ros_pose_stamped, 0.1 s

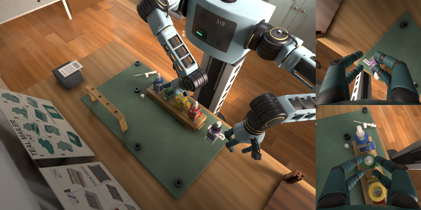R 329 -5 949, -15 -57 -81, -97 26 0, 24, tips 18 -20 131, 19 20 131, -19 20 131, -19 -19 131. L 408 366 1027, -1 0 -100, 66 -76 0, 24, tips 18 20 131, 19 -20 131, -19 -20 131, -19 20 131. Base. Camera 793 360 1659, -40 -40 -83, -71 70 1
right_pose: {position: {x: 0.3291, y: -0.0051, z: 0.9493}, orientation: {x: 0.580, y: -0.754, z: 0.189, w: 0.244}}
right_gripper: {position: 0.0241}
right_thumb: {thumb_x: 0.0183, thumb_y: -0.0198, thumb_z: 0.1312}
right_index: {index_x: 0.0186, index_y: 0.0204, index_z: 0.1314}
right_middle: {middle_x: -0.0186, middle_y: 0.0196, middle_z: 0.1310}
right_ring: {ring_x: -0.0186, ring_y: -0.0193, ring_z: 0.1309}
left_pose: {position: {x: 0.4080, y: 0.3659, z: 1.0266}, orientation: {x: -0.937, y: -0.350, z: 0.002, w: 0.002}}
left_gripper: {position: 0.0239}
left_thumb: {thumb_x: 0.0185, thumb_y: 0.0202, thumb_z: 0.1308}
left_index: {index_x: 0.0186, index_y: -0.0199, index_z: 0.1310}
left_middle: {middle_x: -0.0186, middle_y: -0.0199, middle_z: 0.1307}
left_ring: {ring_x: -0.0186, ring_y: 0.0197, ring_z: 0.1307}
base: {forward: 0.0000, left: 0.0000, turn_left: 0.000}

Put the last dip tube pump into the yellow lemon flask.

right_pose: {position: {x: 0.3289, y: -0.0053, z: 0.9540}, orientation: {x: 0.580, y: -0.754, z: 0.189, w: 0.244}}
right_gripper: {position: 0.0242}
right_thumb: {thumb_x: 0.0183, thumb_y: -0.0199, thumb_z: 0.1312}
right_index: {index_x: 0.0186, index_y: 0.0208, index_z: 0.1313}
right_middle: {middle_x: -0.0186, middle_y: 0.0194, middle_z: 0.1309}
right_ring: {ring_x: -0.0186, ring_y: -0.0196, ring_z: 0.1308}
left_pose: {position: {x: 0.4069, y: 0.3626, z: 1.0297}, orientation: {x: -0.935, y: -0.354, z: 0.001, w: 0.002}}
left_gripper: {position: 0.0243}
left_thumb: {thumb_x: 0.0185, thumb_y: 0.0201, thumb_z: 0.1308}
left_index: {index_x: 0.0186, index_y: -0.0205, index_z: 0.1310}
left_middle: {middle_x: -0.0186, middle_y: -0.0200, middle_z: 0.1306}
left_ring: {ring_x: -0.0186, ring_y: 0.0202, ring_z: 0.1307}
base: {forward: -0.0001, left: -0.0001, turn_left: 0.000}
